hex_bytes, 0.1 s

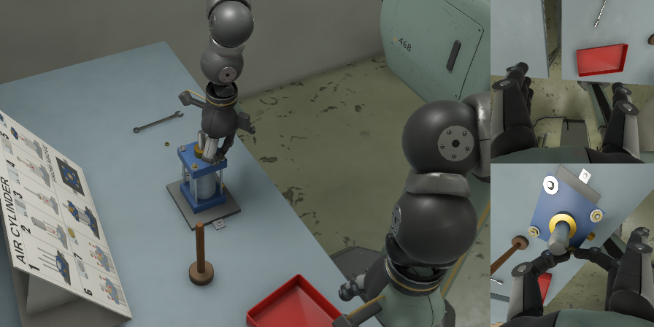R -19 842 831, 0 100 0, 45 0 89, 4, tips 0 -12 129, 23 93 137, 0 10 130, -23 96 135. L 193 656 337, 0 100 0, -47 0 88, 126, tips 0 76 145, 23 -74 147, 0 -74 147, -23 -74 147. Base. Camera 996, 3 72 69, 100 -4 0

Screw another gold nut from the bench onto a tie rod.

8037FC800801801A30FFF80080C7FA8007E480E8007F27FA8007F780E800800800800800800000800800800800800800800800800800800800800800800
